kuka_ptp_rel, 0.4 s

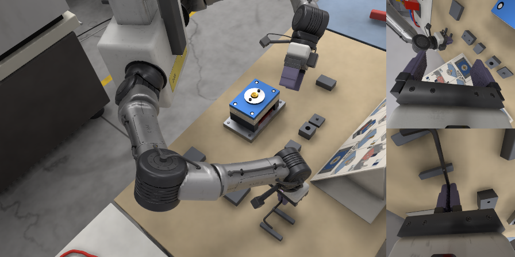R joints -52 123 34 105 106 -63 -20, 487 -391 45, 0 2 -100, -82 58 1, 4. L joints 100 13 -85 90 125 -53 57, 468 -150 246, -20 -74 -64, 16 62 -77, 94. Torso joints 242. Base. Camera 459 -827 967, -25 55 -80, 96 22 -15

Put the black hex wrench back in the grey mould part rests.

R: PTP_REL {A1 -2.42, A2 0.62, A3 -0.41, A4 -0.58, A5 -1.88, A6 2.10, A7 -3.51}
R: GRIP(19.3)
L: PTP_REL {A1 0.00, A2 -0.02, A3 0.01, A4 -0.05, A5 0.01, A6 -0.02, A7 -0.03}
